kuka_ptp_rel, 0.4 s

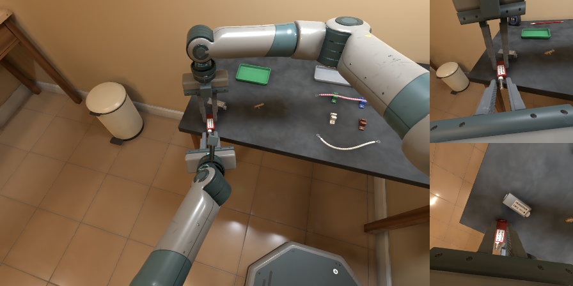R joints 48 67 -48 92 84 -93 90, 544 -502 20, -6 16 -99, -94 -34 0, 24. L joints 74 -15 -107 79 -152 33 -119, 520 -429 23, 29 -77 -56, -94 -35 0, 25. Torso joints 649. Camera 367 -96 652, 18 -44 -88, -96 -28 -6

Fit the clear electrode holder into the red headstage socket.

R: PTP_REL {A1 0.09, A2 0.00, A3 0.02, A4 0.03, A5 0.02, A6 -0.11, A7 0.05}
R: GRIP(0.0)
L: PTP_REL {A1 2.74, A2 5.93, A3 2.16, A4 12.47, A5 -1.00, A6 6.11, A7 2.29}
